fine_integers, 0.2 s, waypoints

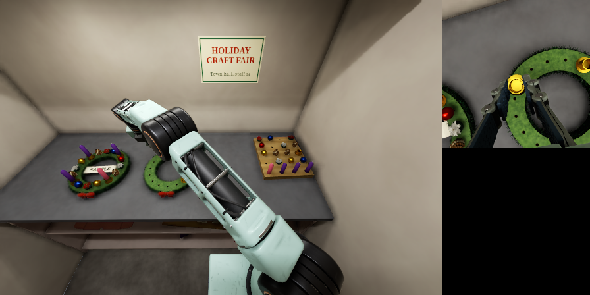R 602 479 134, 34 1 -94, 1 -100 -1, 26. Base. Camera 1 135 726, 70 0 -72, -1 -100 0
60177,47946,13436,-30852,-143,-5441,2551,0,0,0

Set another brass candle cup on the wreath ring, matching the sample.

60167,47869,13026,-30844,-145,-5436,1683,-12,-9,0
